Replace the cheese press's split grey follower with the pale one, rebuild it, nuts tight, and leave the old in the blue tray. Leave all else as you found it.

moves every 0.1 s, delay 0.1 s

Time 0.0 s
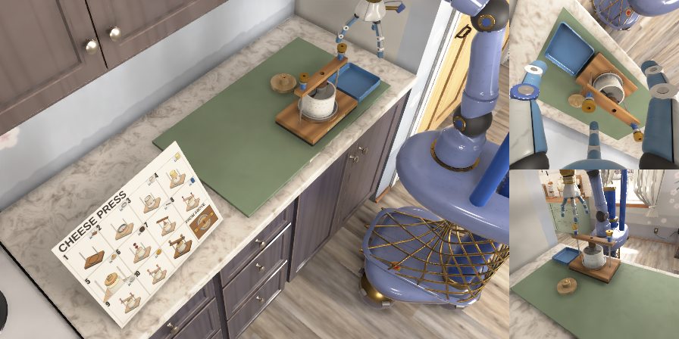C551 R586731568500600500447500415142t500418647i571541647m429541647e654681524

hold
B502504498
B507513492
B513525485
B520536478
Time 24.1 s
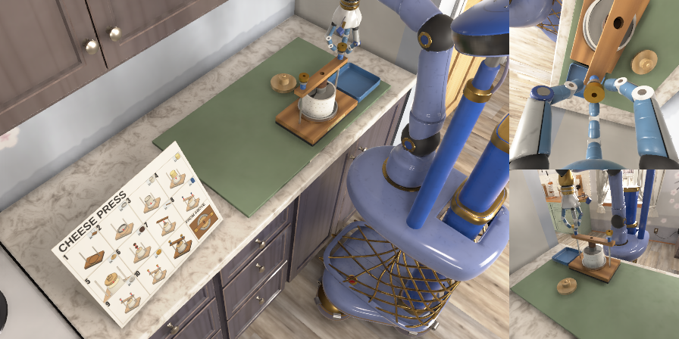C551 R570740572500600501447500585038t500473647i523513647m477514647e614680502

R500500500500560500500
R500500500500560500500
R500500500500561500500
R500500500500561500500
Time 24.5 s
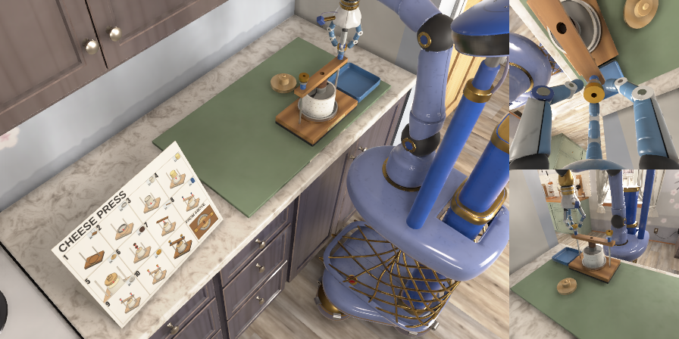C551 R570740572501600500533500595038t500473647i523513647m477514647e614680502

R500500500500561500500
R500499500500560500500
R500499500500561500500
R501500500500560500500t500503500i497499500m503498500
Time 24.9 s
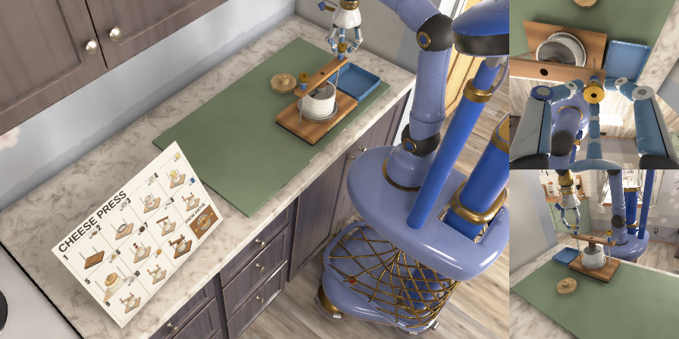C551 R570740572501600500594500534038t500473647i523513647m477514647e613680502

R501500500500561500500t500505500i495497500m505497500
R500500500500556500500t500505500
R500500500500535500500t500505500i495497500m505497500
R500500500500513500500t500501499i498500499m502498499
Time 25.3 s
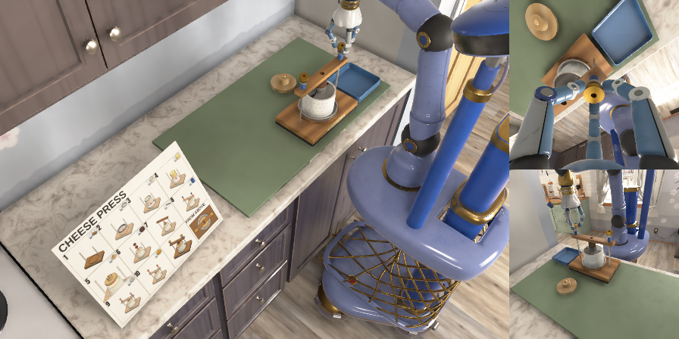C551 R570740572500600500588500453030t500477647i520511647m481512647e613680502

Rt500506498i492497497m508494496
R500500500500500500500t500511495i485493493m514490492
R500500500500496500500t500515493i481490490m518487489
R500499500500475500500
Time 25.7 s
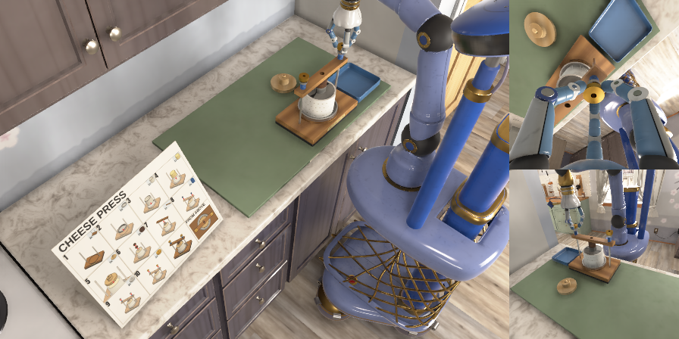C551 R571740572500600500586500449027t500478646i518510647m482512647e613680502

R500499500500453500500i483490491
R500499500501442500500
R500499500501439500500
R500499500500439500500
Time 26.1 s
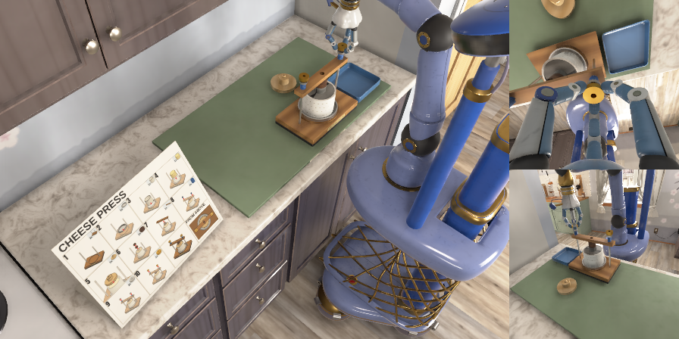C551 R571740572500600500599500515026t500478646i517510646m482511647e613680502

R500499500500440500500
R500499499500439500500
R501499499500439500500
R501499500500440500500
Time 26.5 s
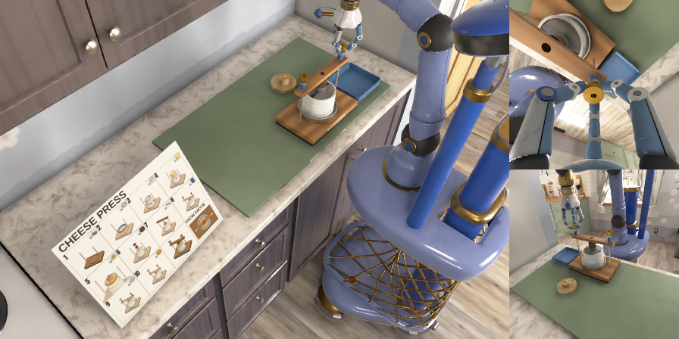C551 R570740572501600500550499587026t500479646i518510646m482511646e614680502

R501499500500440500500
R501499500500439500500
R501499500499439500500
R501499500500440500500
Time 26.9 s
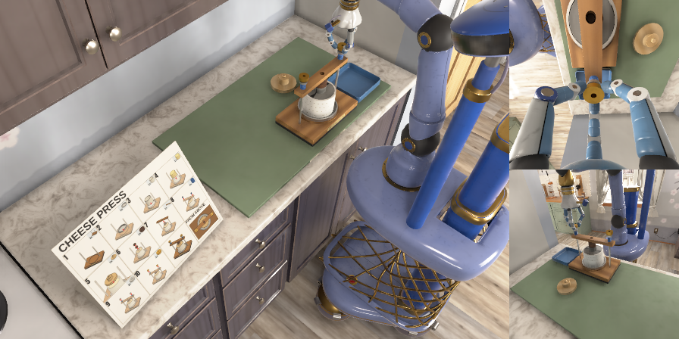C551 R570740572500600501463500593026t500479646i518510647m482511646e614680502

R501499500500440500500
R501499500500439500500
R501499500500440500500
R501499500500440500500
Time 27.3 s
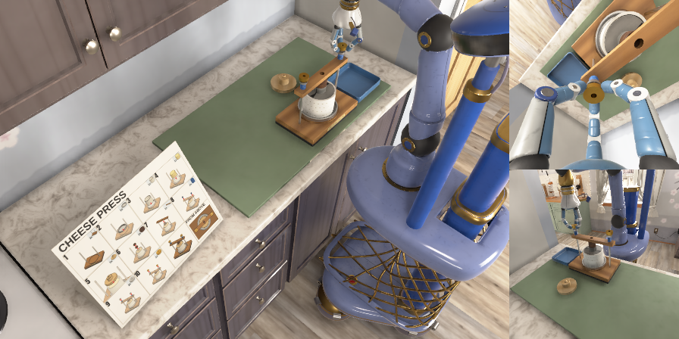C551 R570740572500600500405500530026t500479646i518510647m482511646e614680502

R501499500500439500500
R500499500500439500500i484489490
R500499500501439500500
R501499501501439500500
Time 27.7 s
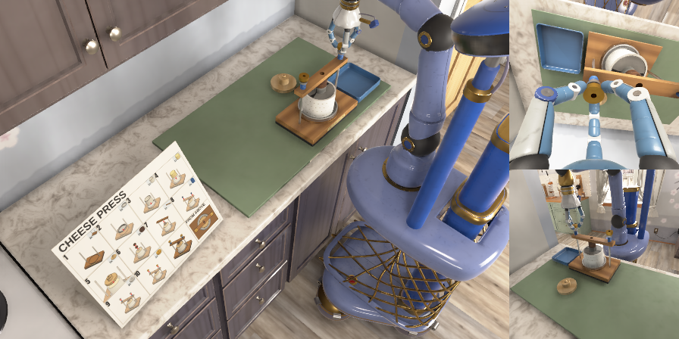C551 R570740572500600500417500444026t500479646i518510646m482511646e614680502

R501499501500439500500t500510496i487492493m513491493
R500499501500439500500t500503499i495497498m505497498
R500499500500444500500t500499500i501500500m499500500
R500499500500464500500t500498500i501500500m499500500
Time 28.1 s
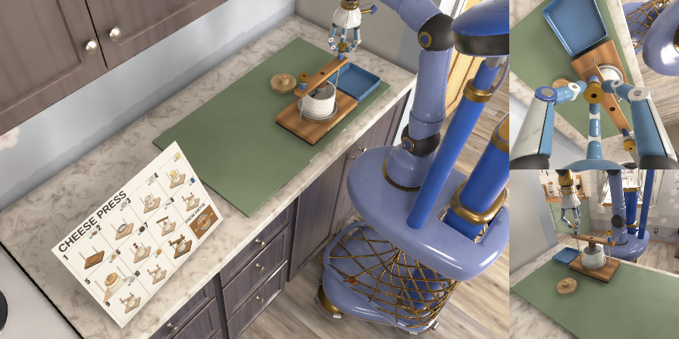C551 R570740572500600500492500400028t500478646i518511647m481512647e614680503

Rt500498500i502500500m499500500
Rt500498500i502500500m499501500
Rt500497500i503501500m498502500
Rt500499500i502501500
Rt500499500i502502500m498501500
R500500500500513500500
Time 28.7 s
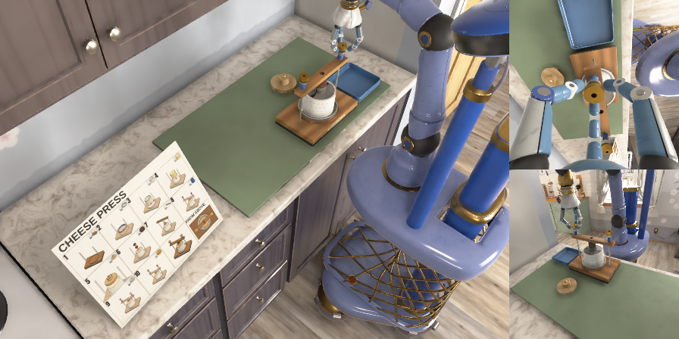C551 R570740572500600500513500401035t500474646i522512647m478513647e614680503

R500500500500537500500t500499500
R500500500500554500500
R501500500500560500500
R500500500500560500500
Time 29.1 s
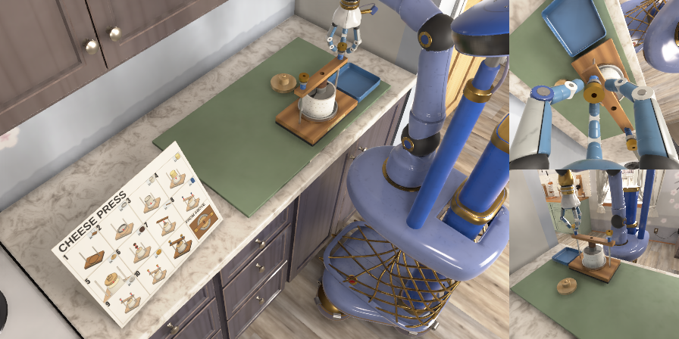C551 R570740572500600500467500406037t500473646i523513647m477514647e614680503

R500499500500561500500
R500499500500561500500
R500500500499561500500
R500500500499560500500
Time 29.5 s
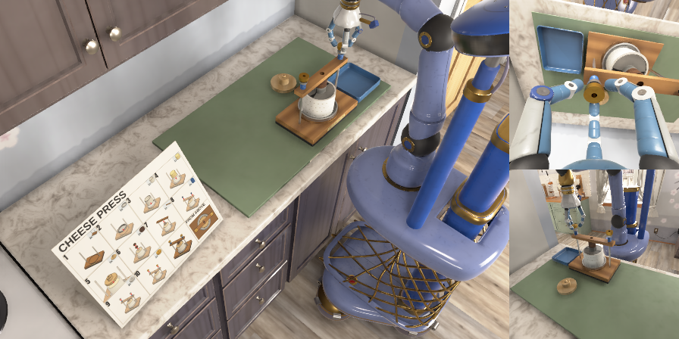C551 R570740572500600501406500467038t500473646i523513647m477514647e614680502

R500500501500560500500
R500500500500560500500
R500500500500561500500
R500500500499561500500
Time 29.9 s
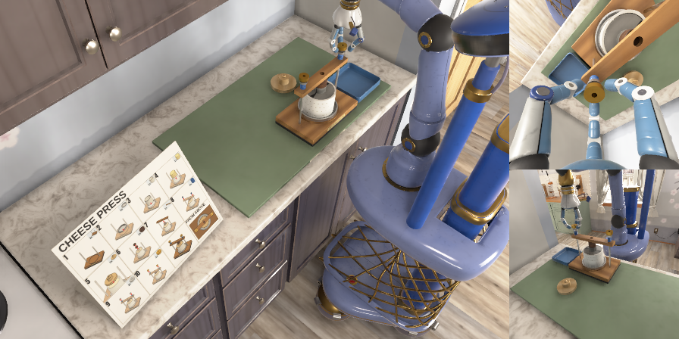C551 R570740572500600500415500553038t500473646i523513647m477514647e614680502

R500500500499560500500
R501500500500560500500
R501500500500561500500
R500499500500560500500
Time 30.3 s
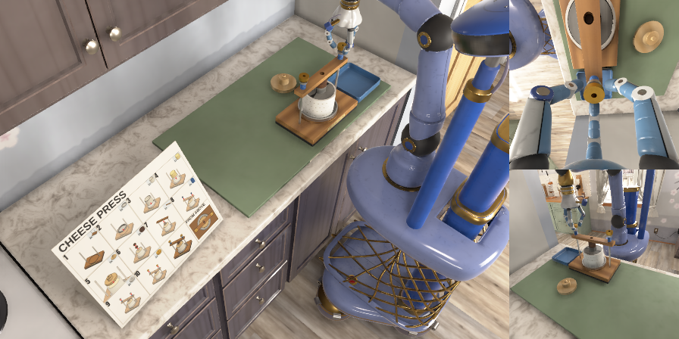C551 R570740572500600500489500599038t500473646i523513647m477514647e614680502

R500499500500560500500
R500500500500561500500
R500500500500561500500
R500500500499560500500
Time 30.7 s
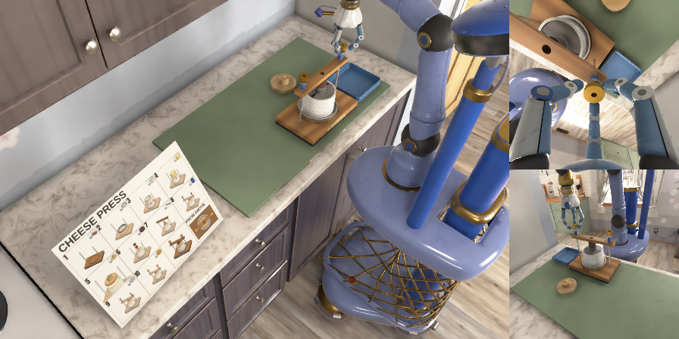C551 R571740572500600500571500571038t500473646i523513647m477514647e614680502

R500500500500560500500
R500500500500560500500t500505500i495497500m505497500
R500499500500560500500
R500500500500547500500t500505500i495497500m505497500
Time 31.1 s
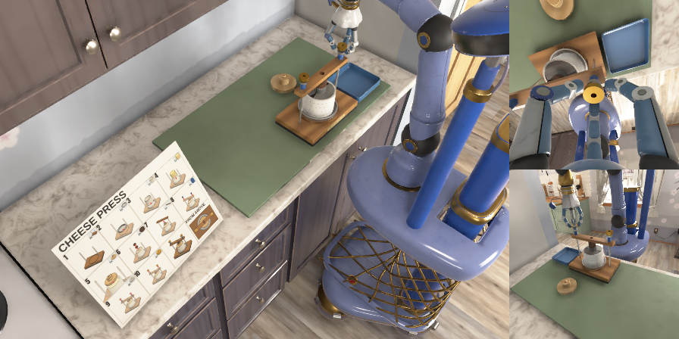C551 R571740572500600500599500489036t500474646i522513647m478513647e613680502

R500500500500524500500t500500501i495497499
Rt500503498i495497497m505496497
Rt500509496i488494494m512492494
Rt500514494i483491491m518488490
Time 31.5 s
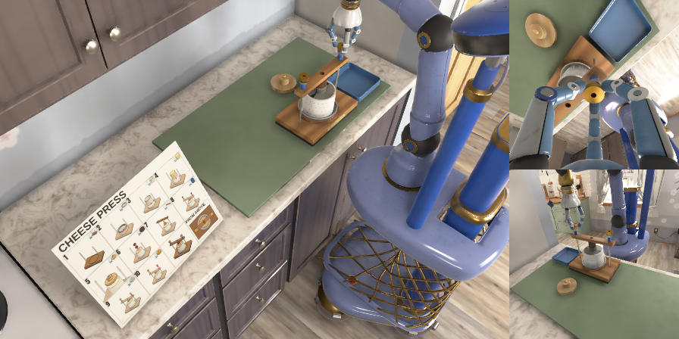C551 R571740572500600500586500448029t500477647i519510647m481512647e613680502

R500499500500487500500t500515493i480490489m520487488
R500499500500464500500t500515493i480489489m520487488
R500499500500447500500
R500499500500441500500
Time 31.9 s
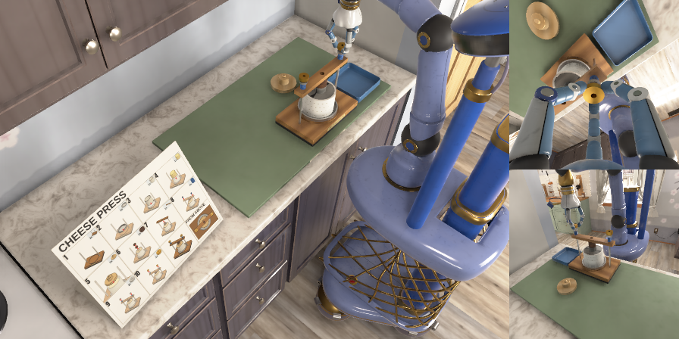C551 R570740572500600500596500471026t500479646i517510646m482511647e613680502

R500499500500440500500i481489489
R501499500500441500500
R501499500500441500500
R500499500500441501500
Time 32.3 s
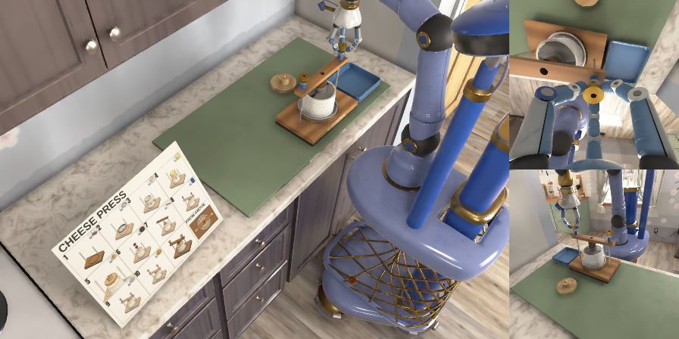C551 R570740572500600500584500554026t500479646i517510646m482510646e613680502

R500499500500441501500
R501499500501441500500
R501499500501441500500
R501499500500441500500
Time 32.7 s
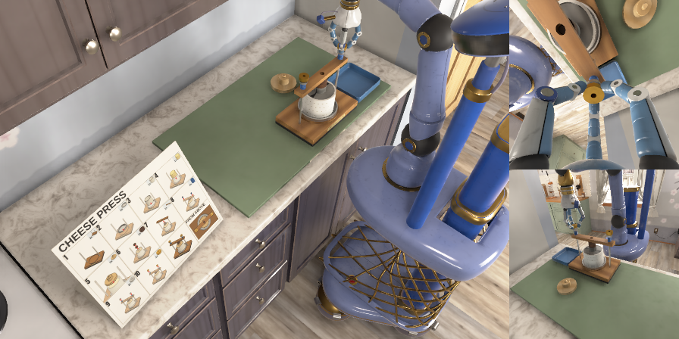C551 R570740572500600500513500599026t500479646i518510646m482510646e614680502

R500499500500441500500
R500499500500441500500
R501499500500441500500
R501499500500441500500
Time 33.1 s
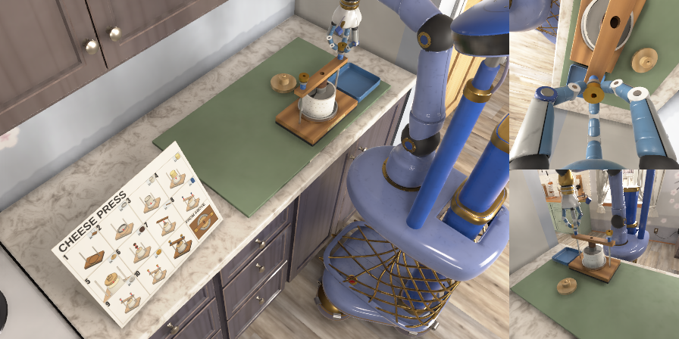C551 R570740572500600500432500574026t500479646i518510646m482511646e614680502

R500499500500441500500
R500499500500441500500
R500499500500441500500
R501499500500441500500
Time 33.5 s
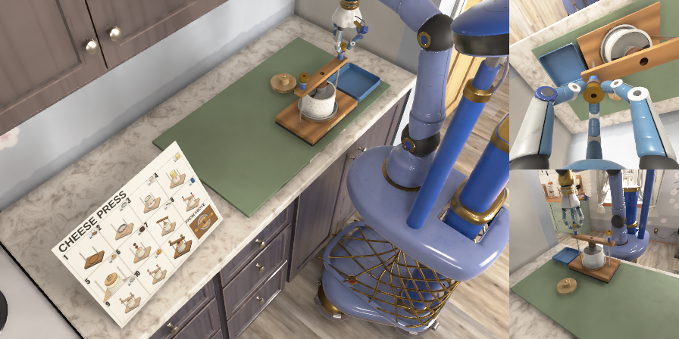C551 R570740572500600500400500495026t500479646i518510646m482511646e614680502

R501499500500441500500
R500499500500441501500
R500499500500442501500
R500499500501441500500
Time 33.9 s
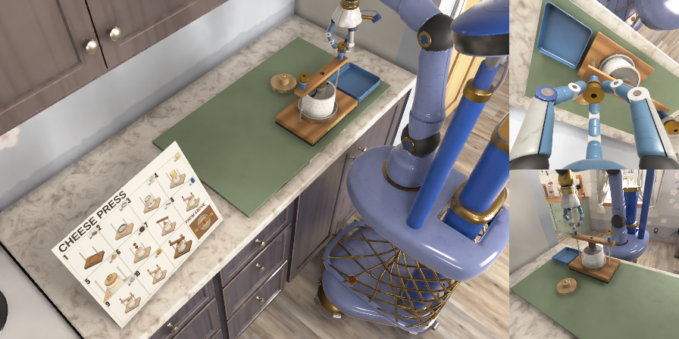C551 R570740572500600500440500420026t500479646i518510646m482511646e614680503

R500499500501441500500
R500497500500441500500
R500497500500454500500
R501498500500478500500
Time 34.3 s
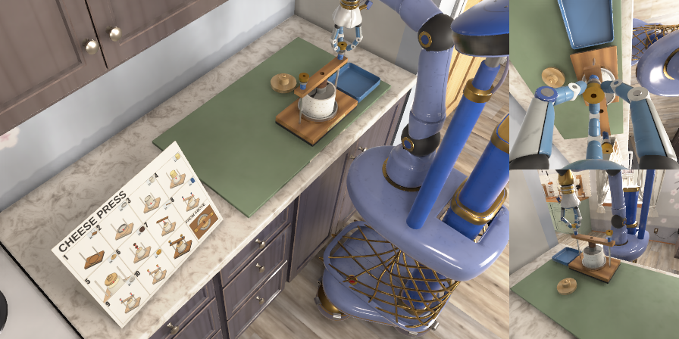C551 R570739572500600500523500403026t500479646i518510646m482511646e614680503

hold
R500500500
hold
hold
R500493500
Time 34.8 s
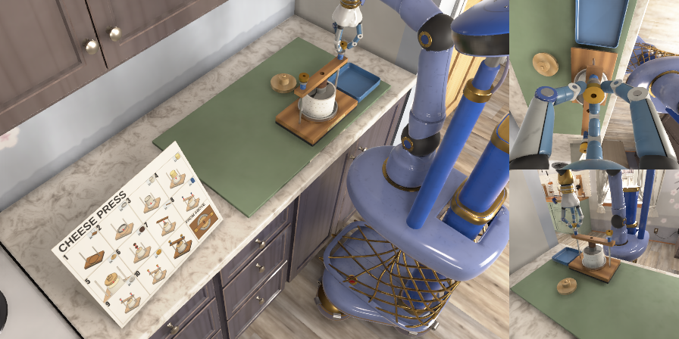C551 R570739572500600500541500409026t500479646i518510646m482511646e614680503

R499488501
R496487507500506500500
R491490515500512500500
R485501526500520500500
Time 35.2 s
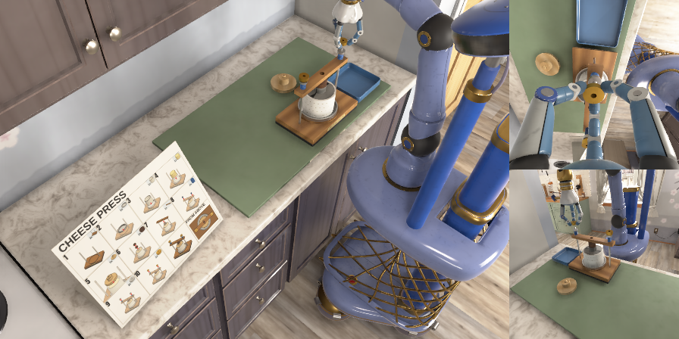C551 R570735573500600500538500408026t500479646i518510646m482511646e613680504

R481513534500526500500t500515493i480491489
R480524538500529500500
R480530537501529500500
R482536533501529500500
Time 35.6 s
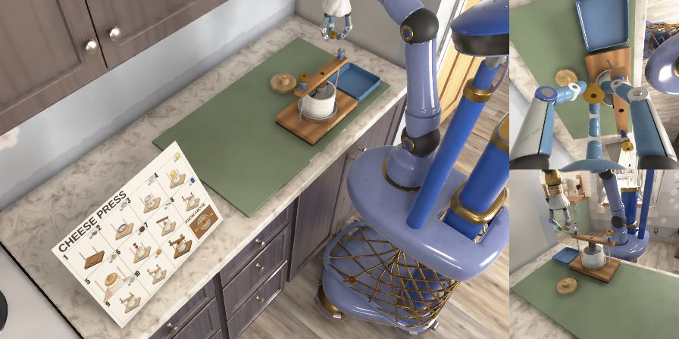C551 R563740586500600499504499400026t500479646i517510646m482511646e605685517

R484541529501529500500
R487545524501530501500
R490548520501530501500
R492550515501529500500
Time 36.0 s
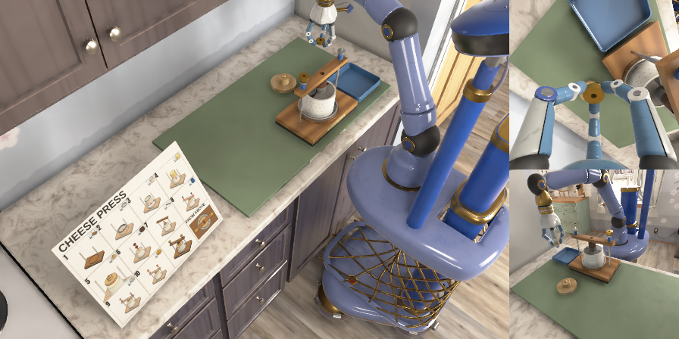C551 R556757599500600499462499408025t500479646i517510646m482511646e597693528

R494552512501529500500
R496552508501529501500
R498551505501529501500
R499548503500529500500
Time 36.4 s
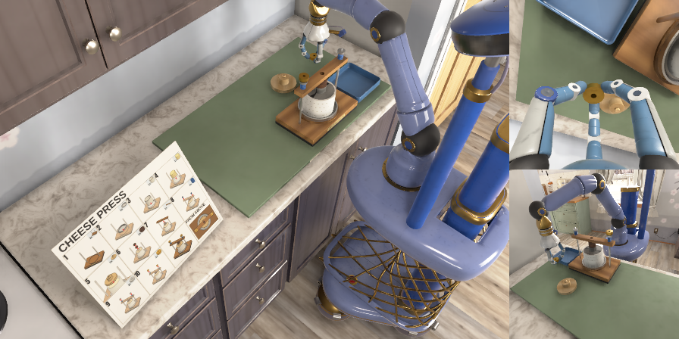C551 R553779604500600499426500432025t500479646i517510646m482511646e591699534

R499543501500528500500
R500530501501523500500
R500516500501516500500
R501507499500509500500
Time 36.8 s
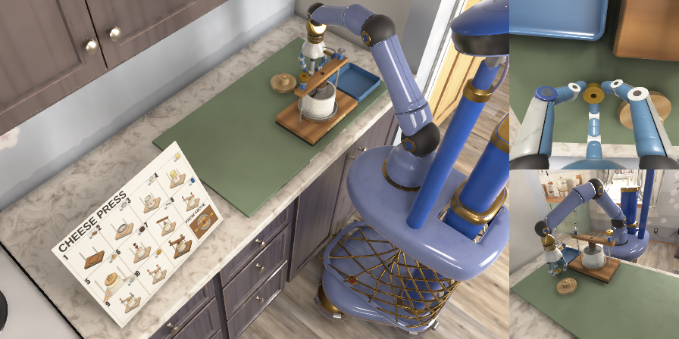C551 R552797605500600500406500466025t500479646i517510646m482511646e586703537

R501503500i481490490m520487488
R500501500
hold
hold
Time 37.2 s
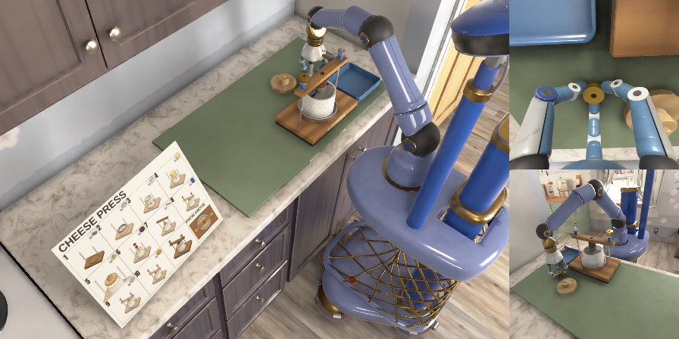C551 R553799605500600500404500474025t500479646i517510646m482510646e586704538

hold
R500500500
R500501500
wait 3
Rt500508497i490495496m510493495
R500500500t500499500i499500500m501500500
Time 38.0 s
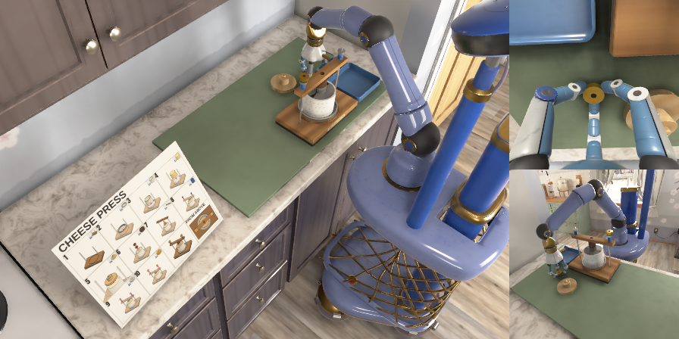C551 R552799605500600500404500473025t500479646i517510646m482510646e586704538

Ri501500500m499500500
R500500500t500499500i501501500m499501500
Rt500499500i502501500m498501500
Rt500498500i502502500m498501500
Rt500493500i507505500m493504500
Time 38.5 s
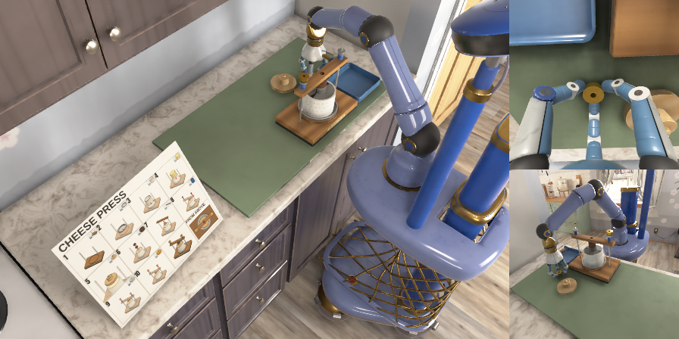C551 R553799605500600500404500473030t500476646i519511647m481511646e586704538

Rt500492500i507505500m492505500
Rt500493500i505503500m492505500
Rt500497500m494503500
R500497500t500501500m497501500
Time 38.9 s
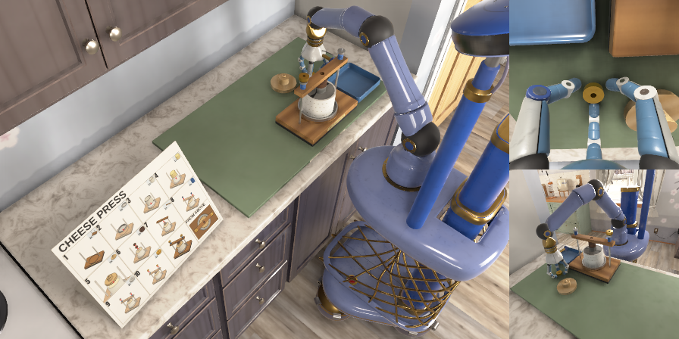C551 R553799605500600500404500473045t500469646i526515646m474515646e586704538

R500491500t500504499i495497499m505497499
R500480498500506500500t500510497i488493495m514492496
R499468496500516500500t500514495i481489492m520488492
R497459492500529500500t500498501i503502501m499501501
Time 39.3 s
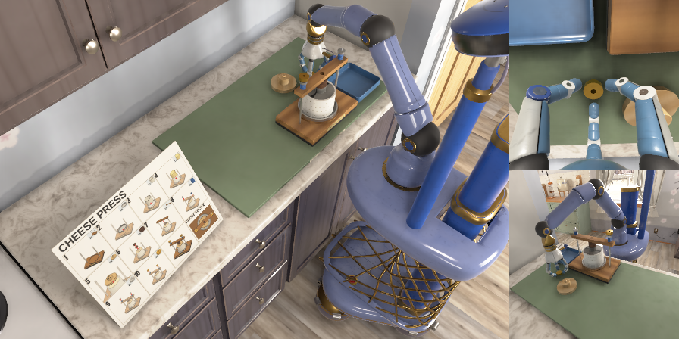C551 R553795605500600500403500477037t500472645i521512645m476513645e586703536

R496453486500542500500i511506504m491505504
R494452480500550500500
R493453474499554500500
R491456470499554500500e499486470
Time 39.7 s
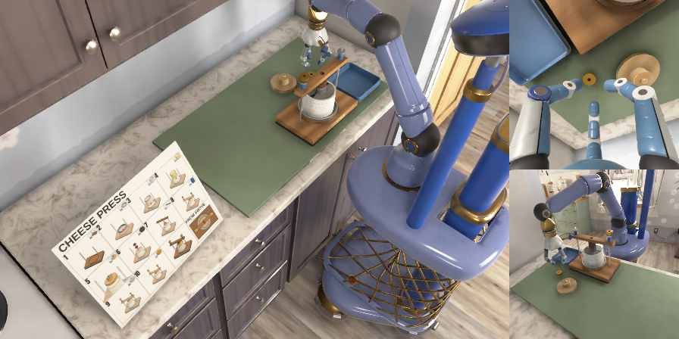C551 R551776599499600501406499533040t500471646i524514646m476514646e587696527

R490459466499554500500m499501500
R489462462499554500500
R489465460499555499500
R489468458498554499500
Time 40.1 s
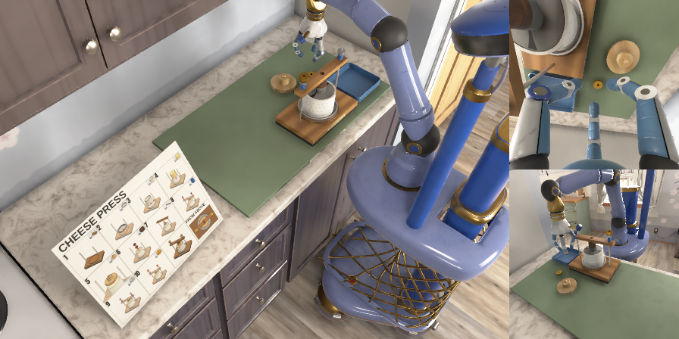C551 R546758585499600501458499591044t500470646i526515646m474515647e589690514

R489471457498554500500
R490472455499554500500
R490473454499554499500
R490475453499554499500
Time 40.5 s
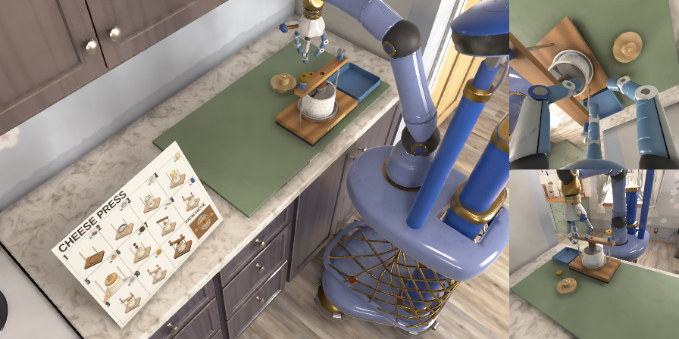C551 R541745566500600501537499593044t500470646i526515646m474515647e593685503

R490477453499555499500
R491480454499554500500
R492484459499554500500
R494489468499549500500
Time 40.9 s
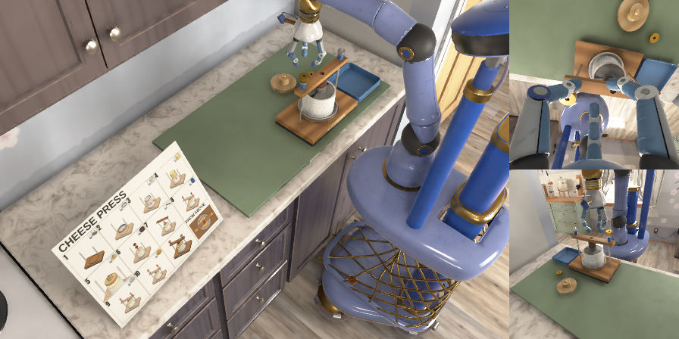C551 R537735546500600501592499538044t500470646i526515646m474515647e600682495

R496497481499538499500
R498502490499524499500
R499502496499512500500
R500500498
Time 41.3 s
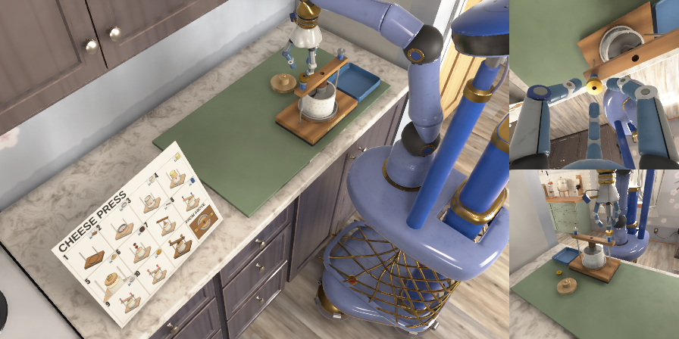C551 R535732537501600501598499482044t500470646i526515646m474515647e603681493

R500500500500501500500
hold
hold
hold
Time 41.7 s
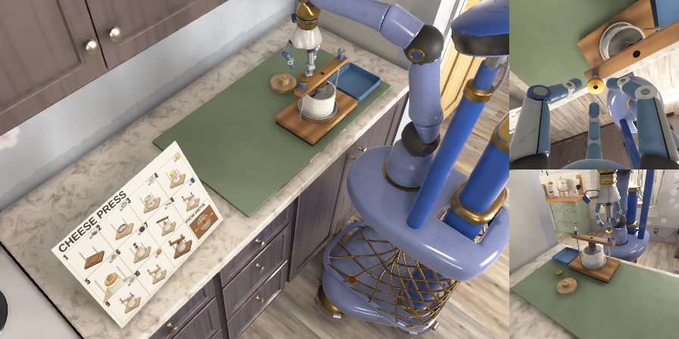C551 R535733536501600500598500478044t500470646i526515646m474515647e603681493

R502503498
R503507496
R503513496
R502517498t500502500i498499500m502499500
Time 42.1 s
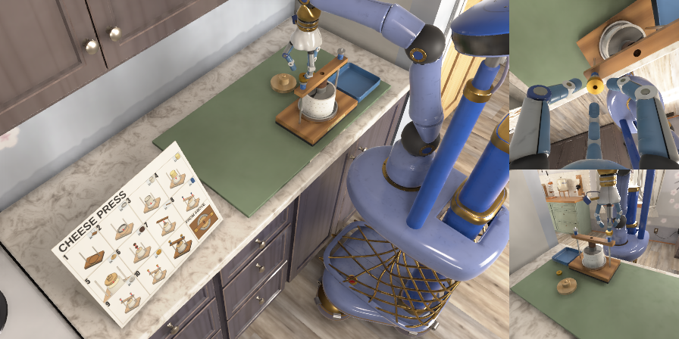C551 R535734535501600500598499478044t500470646i526515646m474515647e604681492

R501515499i497498499m504498499
R500510499t500507498i490495497m510494497
R500505500t500501500i498499500m502499500
Rt500506498i493496498m507496497
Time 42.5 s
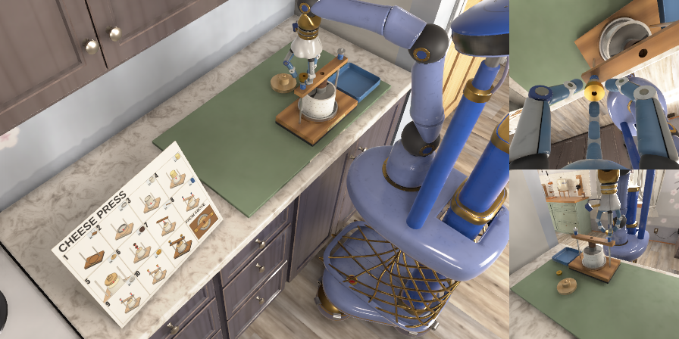C551 R536740535501600500598500479036t500473646i523513645m478513646e606680492

Rt500497502i504502502m496502502
R500500500t500500501i501501501m498501501
Rt500502501i503502501
Rt500505500
Rt500505500
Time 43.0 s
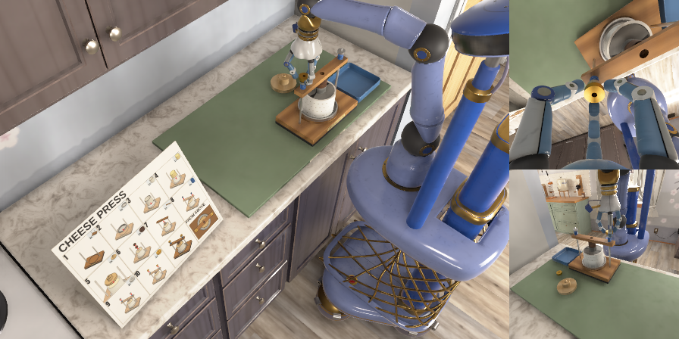C551 R536741535500600500598500479035t500475646i522513646m478513646e606680492

Rt500499500
Rt500505497i492496497m507496497
Rt500511494i485491493m515491493
Rt500516493i480489490m519489490
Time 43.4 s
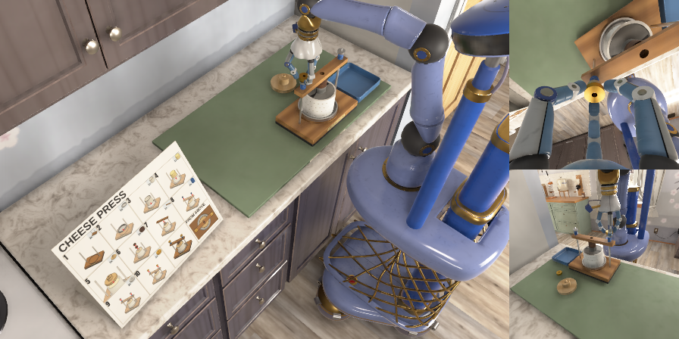C551 R536741535500600500598500479029t500478646i520512645m480511645e606680492

Ri483490492m517490491
Rt500509497i490494496m511494496
hold
Rt500509496m511494495
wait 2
R500500500500497500500
R500500500500494500500
